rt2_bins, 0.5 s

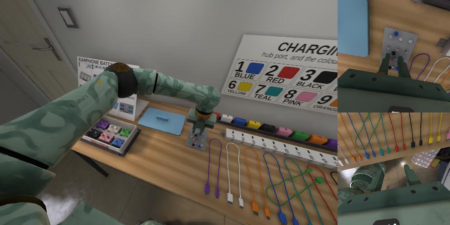R 304 -439 931, 1 0 -100, 0 -100 0, 56. L 550 6 803, 0 1 -100, -2 -100 -1, 22. Base. Camera 197 27 1255, 67 24 -70, 34 -94 0

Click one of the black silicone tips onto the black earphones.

0 128 128 128 128 128 128 125 128 128 119 128 128 130 212 128 128 128
